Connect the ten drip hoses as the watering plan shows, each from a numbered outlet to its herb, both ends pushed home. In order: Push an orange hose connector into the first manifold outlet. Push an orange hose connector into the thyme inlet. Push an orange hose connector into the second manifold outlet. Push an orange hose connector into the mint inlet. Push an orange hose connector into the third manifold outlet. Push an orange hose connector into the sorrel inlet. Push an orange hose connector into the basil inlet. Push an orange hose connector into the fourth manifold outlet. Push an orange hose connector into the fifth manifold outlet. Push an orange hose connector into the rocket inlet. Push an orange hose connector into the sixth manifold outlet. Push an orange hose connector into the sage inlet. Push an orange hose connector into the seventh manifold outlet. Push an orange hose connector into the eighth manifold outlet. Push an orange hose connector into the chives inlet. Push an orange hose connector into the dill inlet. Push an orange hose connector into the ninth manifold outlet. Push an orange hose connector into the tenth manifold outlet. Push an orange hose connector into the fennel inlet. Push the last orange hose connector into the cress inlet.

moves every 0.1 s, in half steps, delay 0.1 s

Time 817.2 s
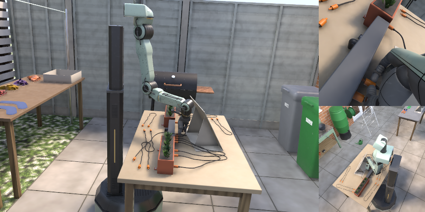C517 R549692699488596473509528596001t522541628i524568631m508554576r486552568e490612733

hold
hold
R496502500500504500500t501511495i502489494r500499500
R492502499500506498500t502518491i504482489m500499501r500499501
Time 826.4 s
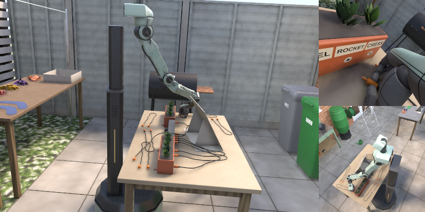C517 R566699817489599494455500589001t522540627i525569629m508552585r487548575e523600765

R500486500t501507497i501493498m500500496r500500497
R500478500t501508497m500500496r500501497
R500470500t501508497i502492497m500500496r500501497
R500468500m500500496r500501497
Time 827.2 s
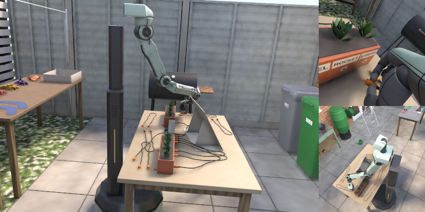C517 R566689817490599494455500589000t522541628i526568631m508553576r487550569e517603763

Rm500501500r499502499
hold
hold
R502492498500508500500
R503486494498518500500
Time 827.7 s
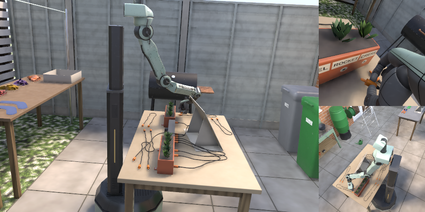C517 R566689817489599494455500589001t522541628i526568631m508554576r486552567e517603763

R500486484496528498500
R494490477494538495500
R485498472494544495500
R479508471492546495500
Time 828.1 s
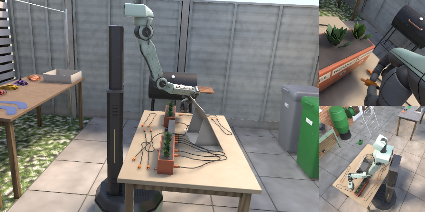C517 R566686814490599494475504597001t521541628i526568631m508554576r486552567e508608758

R479518475492542497500
R482524484494536499500
R485524488496526500500t503508496
R491520495496516498500
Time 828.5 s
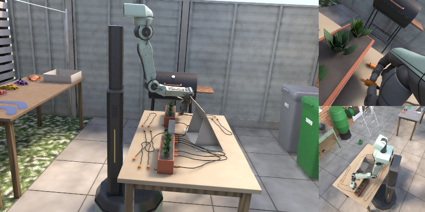C517 R562690809489599492507509599001t521541628i526568631m508554576r486552567e493612752

R494512497498508498500
hold
R500500500500500500500
R500500500
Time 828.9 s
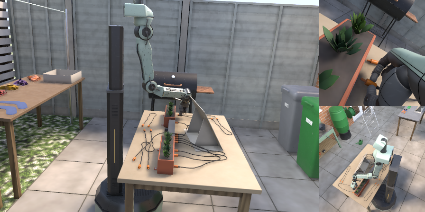C517 R560692808489599492515510598001t522541628i526568631m508554576r486552567e490613750

R498500500
R490500501500498500500
R482498502
R482498502498498500500
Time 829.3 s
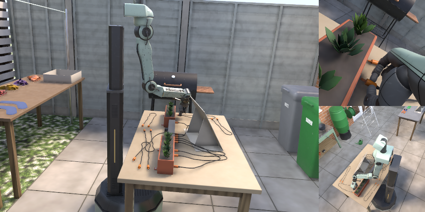C517 R559692808489599491514510598001t522541628i526568631m508554576r486552567e489613750

R488500501
R492500501
R492500501
R492500499
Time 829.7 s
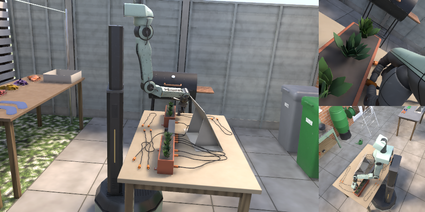C517 R556692808489599490514511598001t522541628i526568631m508554576r486552567e487613750

R494498499
hold
hold
hold
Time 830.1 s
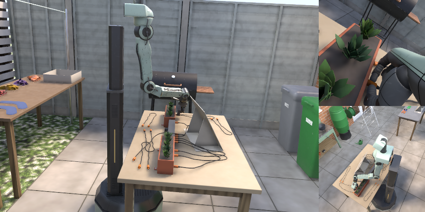C517 R556692808489599491514511598001t522541628i526568631m508554576r486552567e486613749

R494500499500504500500t504514494i502486492m500500501r500499501
R492500499500508500500t504521489i503480487
R488502499500508500500t505522488i502478485
R484502498500508500500t505523487i499476483
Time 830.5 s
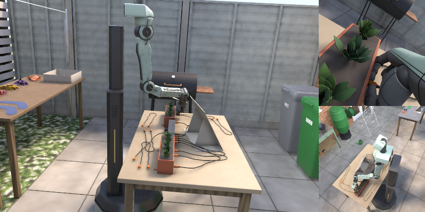C517 R555692808489599491518511598000t521542628i529568631m508554577r486551568e485613749

R484500500502510498500t507524487i503477484m500500499r500501499
R482502500500510498500i505478485
R482502502500508500500
R478504502500508500500
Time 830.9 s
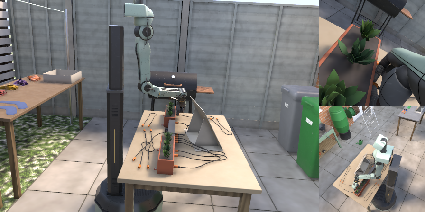C517 R554692808490599492524510596000t520542628i524568631m508554576r486552567e481614747

R476504501
R474504501t506523487i505477484
R474504501
R472506501
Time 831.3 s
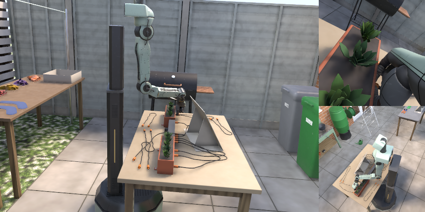C517 R553691808490599493527509596000t517543628i524568632m508554576r486552567e479614746

hold
hold
hold
hold
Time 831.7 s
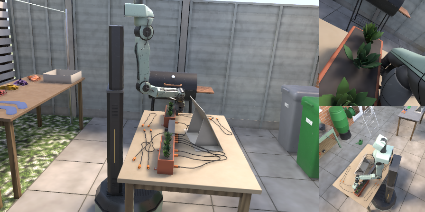C517 R551692808490599493527510596000t516543628i525568632m508554576r486552567e478614746

R496504500t505512495i502487493
R506504501t499500500i500499500
R508504499t499500500i500501500
Rt499499500
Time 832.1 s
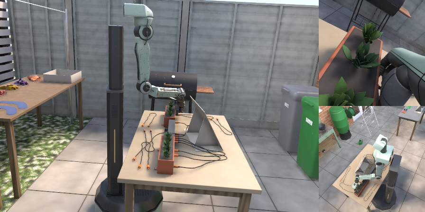C517 R552692808489599493527510596000t516542628i524568632m508554576r486552567e479614746

R506502499t500499500i500501500
R506498501i500501500
R504488500t501495500i500505500m500500501r500500501
R504476502t504491501i499510499m500499506r500498505
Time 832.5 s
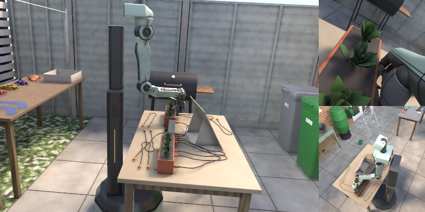C517 R553692808489599493527510596003t516540628i524570632m508554576r486552567e479614747

R506460505t505492501m500498509r500499506
R509450507500498500500t504497500i499504499m500498509r500499506
R520462518502484500500t503501500m500500507r500499506
R533482532504470500500m500500505r501499505
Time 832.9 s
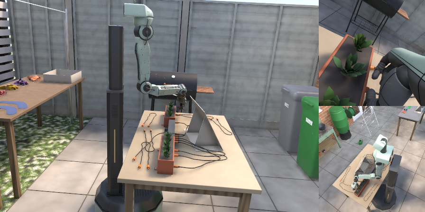C517 R554683810490599493525510596013t521533629i523579631m508552585r486551574e479614747

R543494551506458501500r501498505
R547500568508452501500m500500502
R538508573508452499500
R525514567508454499500
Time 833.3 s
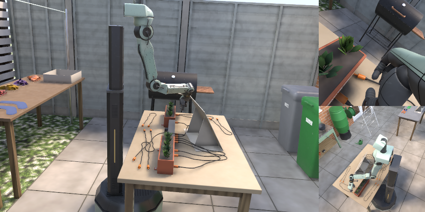C517 R564682822492600494493505600012t522534629i523578631m508552589r487548579e497611755

R512520552508464501500
R504524533506474501500
R498524516504484498500
R497518508502490500500
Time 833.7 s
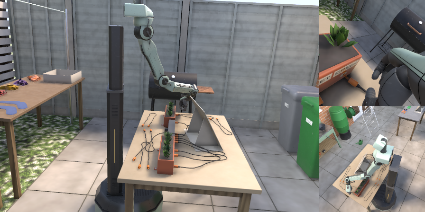C517 R567687832493600497467501595012t522534629i523578631m508552590r487548580e513604766

R498510502
hold
hold
hold
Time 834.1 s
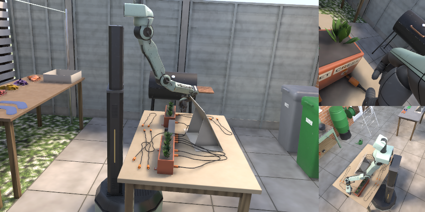C517 R566689833493600497464500593012t522534629i523578631m508552590r487548580e515603768

R494500499500510500500
R488500497500518502500
R490500497500514502500
hold
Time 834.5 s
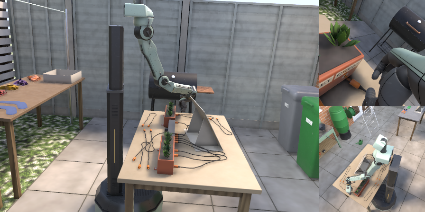C517 R565689832492600498472500596012t522534629i523578631m508552590r487548580e512605766

R500500500
hold
R498504500
R490512497
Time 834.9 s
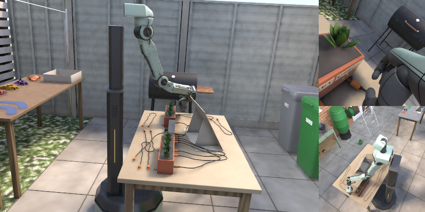C517 R564689832492600498473500596012t522534629i523578631m508552590r487548580e511605765

R481522494
R475528493500502500500
R475530493
R485528494
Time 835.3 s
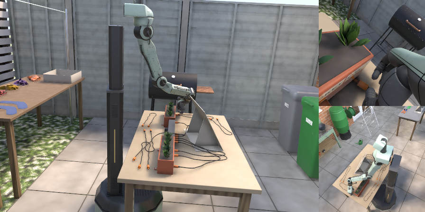C517 R560694831492600498474500597012t522534629i523578631m508552590r487548580e509606764

R492524497
R498518500
R500514500
hold
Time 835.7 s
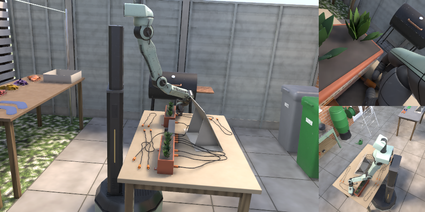C517 R558699831492600498474500597012t522534629i523578631m508552590r487548580e508606764

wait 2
Rt500503500i500497500
Rt500504500i500495500
Rt500504500
Rt500503500i501495500
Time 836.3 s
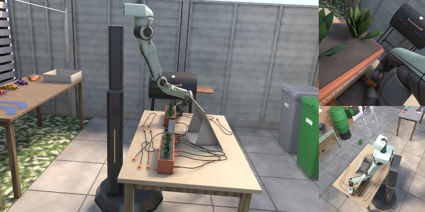C517 R559699831492600498474500597009t522536629i523576630m508552590r487548580e509606764

Ri501495500
Ri501495500
Rt500502500i500495500
Rt500500499i500499499
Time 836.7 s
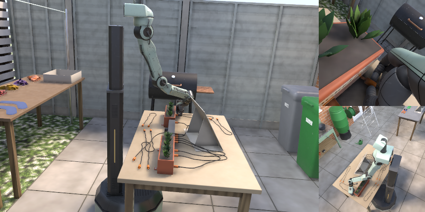C517 R559699831492600498474500597003t522539629i525571631m508552590r487548580e509606764

R500502500t501503497i501497497m500500497r500500497
Rt501507496i501494496m500499496r500500496
R500498500
R500494500t501508497i501492497m500500496r500500496
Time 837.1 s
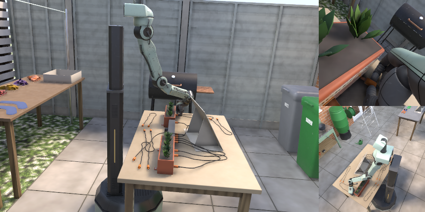C517 R559699831492600498474500597002t522540627i525569629m508552587r487548577e509606764

R500488500m500500496
R500482500m500500496r500500497
R500476500m500500496r500501497
R498470500t501508497m500500496r500501497
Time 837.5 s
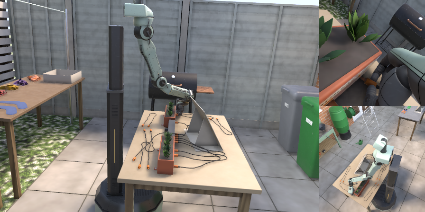C517 R559697831492600498474500597001t522540628i525568630m508552582r487548573e508607764

R500468500
R500472500m500501497r500501497
R500482500
hold
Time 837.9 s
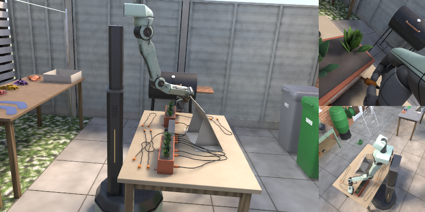C517 R559690831492600498474500597001t522540628i525568630m508552578r487550570e505608762

Rm500501498r499502499
R500500500
hold
R502488496
R509468493500502500500
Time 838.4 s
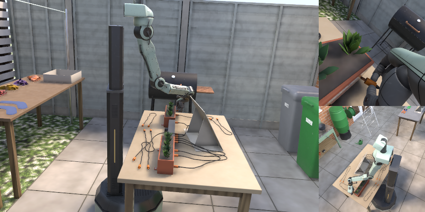C517 R558689831492600498474500597002t522540628i525568630m508554576r486552568e505608762

R516452480496504498500
R527442459495504493500
R525440436493504491500
R516440415491506491500
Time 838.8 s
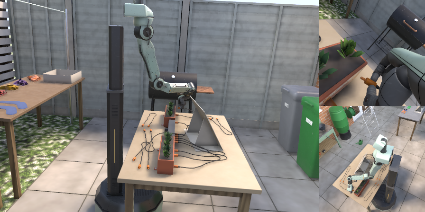C517 R562680826495600496477503597002t522540628i525568630m508554575r486552568e503609759

R503444402489508491500
R491450396489508493500
R482458395487508494500
R476462393487508494500
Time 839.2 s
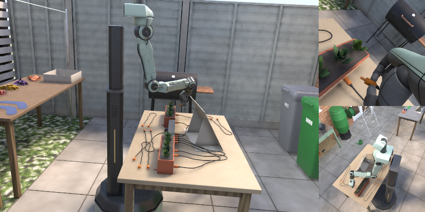C517 R564667805502600490483510598002t522540628i525568630m508554575r486552568e493612751

R474468392487508494500
R472472392486508496500
R470476390486508498500
R468482390488508499500
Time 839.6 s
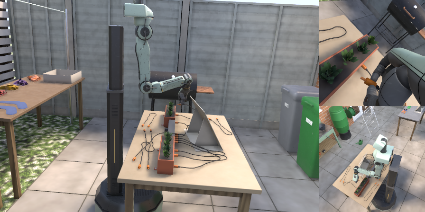C517 R558659781505598482490518598002t522540628i525568630m508554575r486552568e481614746

R470488388488510501500
R474494386488510501500
R478502387488510503500
R482510387487510505500
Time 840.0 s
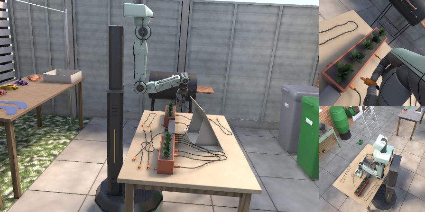C517 R551656756505597475497525597002t522540628i525568630m508554575r486552568e472614745

R489522386487510505500
R492532388489510505500
R500544393489510507500
R507560400491508507500
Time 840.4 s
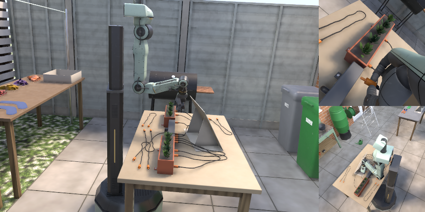C517 R548660731500595469504531595002t522540628i525568630m508554575r486552568e472614745

R514574413491508505500
R516588427493508505500
R516590447495506506500
R514582467496504504500
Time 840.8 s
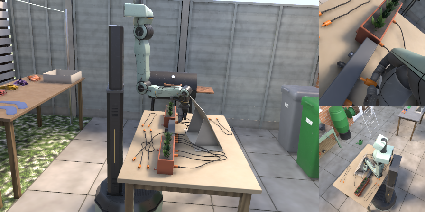C517 R550676712493594466509535593002t522540628i525568630m508554575r486552568e480614742

R508566485496502500500
R503548494
R500530498
Ri502491496
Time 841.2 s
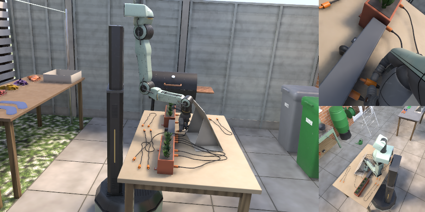C517 R552691707490593464510537592002t522540628i525568630m508554575r486552568e485613739

hold
hold
hold
hold
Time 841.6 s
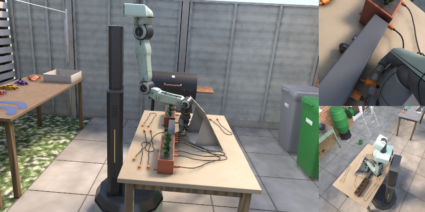C517 R552692707491593464510537592001t522540628i525568630m508554575r486552568e485613739

hold
hold
hold
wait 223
R500500500500502500500
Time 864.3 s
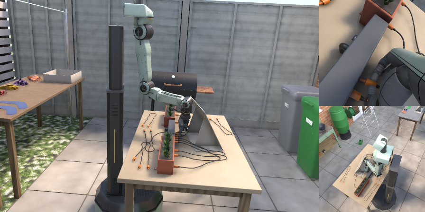C517 R552692707491593464510537592001t522540628i525568630m508554575r486552568e485613739

R498500500500512498500
R496498500498522498500
R492498499498516498500
R490500501
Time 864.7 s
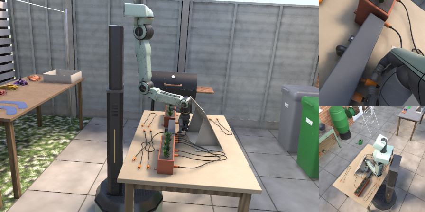C517 R551692707488593464520537591001t522540628i525568630m508554575r486552568e483614740

R490502501
R492500501
R494500499
R494502499
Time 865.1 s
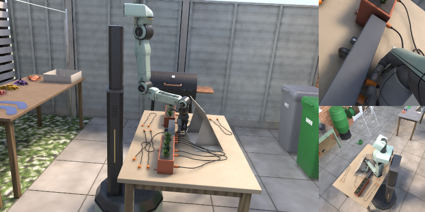C517 R549692707489593464521537590001t521540628i525568630m508554575r486552568e481614741

hold
hold
hold
R494502499500504498500t503515494i502486493m500500501r500499501
R492502499500508498500t504522488i504480487
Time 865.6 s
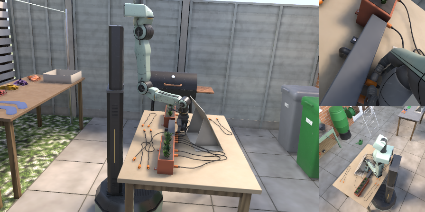C517 R549692707489593464521537590001t521540628i525568630m508554575r486552568e481614741

R488502499500508498500t504523488i504479486
R486502498500508496500i504478486r500500499
R484502500500508496500
R484500500500508496500r500501499
